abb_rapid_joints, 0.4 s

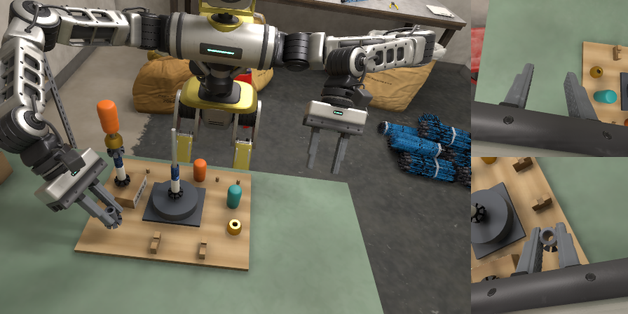R joints 111 37 -123 69 -30 56 -66, 584 -159 101, 17 62 -76, 97 -26 0, 18. L joints 136 64 -118 122 83 -66 -127, 474 244 193, 64 -8 -77, -12 -99 0, 40. Torso joints 300. Base. Camera 906 39 607, -72 5 -70, -5 99 12
T_ROB_R: MoveAbsJ [111.2,37.3,-123.4,69.2,-29.8,56.1,-65.7], vmax, fine, tool0;
T_ROB_R: g_MoveTo 18.2;
T_ROB_L: MoveAbsJ [136.4,64.2,-117.9,122.4,82.9,-66.0,-126.9], vmax, fine, tool0;
T_ROB_L: g_MoveTo 40.4;
Set_torso [299.6];
Set_base [0.0,0.0,0.0];

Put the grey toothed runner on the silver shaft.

T_ROB_R: MoveAbsJ [124.3,31.6,-125.9,73.2,-32.4,51.6,-41.5], vmax, fine, tool0;
T_ROB_R: g_MoveTo 0.0;
Set_base [0.1,0.0,0.0];
